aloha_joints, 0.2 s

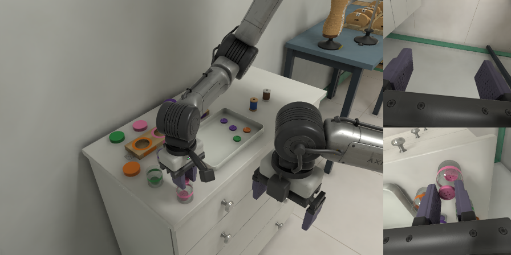R joints 16 20 -22 86 24 -94 111, 482 -257 68, 0 0 -100, 100 -4 0, 24. L joints 36 8 -60 88 34 -100 60, 449 -16 142, 0 0 -100, 0 100 0, 94. Torso joints 521. Base. Camera 823 136 618, -55 -57 -61, -69 72 -5
[0.620, 0.133, -1.045, 1.541, 0.600, -1.746, 1.048, 1.00, 0.286, 0.345, -0.377, 1.495, 0.418, -1.649, 1.933, 0.25, 0.521, 0.000, 0.000, 0.000]

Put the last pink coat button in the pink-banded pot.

[0.620, 0.132, -1.045, 1.541, 0.600, -1.746, 1.048, 1.00, 0.296, 0.332, -0.383, 1.460, 0.409, -1.625, 1.927, 0.23, 0.521, 0.000, 0.000, 0.000]
